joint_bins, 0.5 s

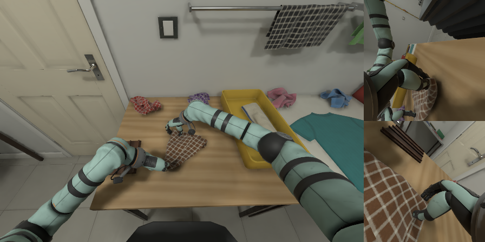R joints 68 23 -60 67 95 -62 -11, 551 36 16, 0 0 -100, 28 96 0, 37, tips 13 14 105, 18 64 105, 3 64 105. L joints 20 34 -26 126 91 -85 -33, 361 69 50, 30 -23 -92, 23 96 -16, 0, tips 15 -40 103, 19 -45 106, 4 -34 103. Torso joints 235. Base. Head 0 40. Camera 149 1 557, 67 0 -74, 0 -100 0

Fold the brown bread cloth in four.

128 128 128 128 128 128 128 73 129 133 127 128 124 128 128 125 128 128 128 128 128 128 128 128 0 128 128 128 128 128 128 128 128 128 128 128 128 128 128 128
